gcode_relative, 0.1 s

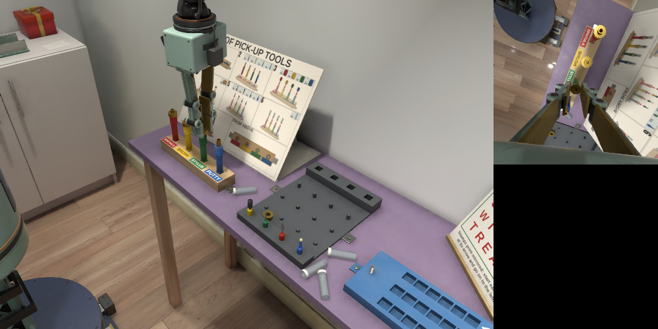R 559 -263 134, 0 0 -100, 97 25 0, 23. Camera 74 -961 637, 54 59 -59, 74 -67 1

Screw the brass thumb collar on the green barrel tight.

G91 G1 X0.0 Y0.0 Z0.0 A0.0 B0.0 C-8.7 S0.4
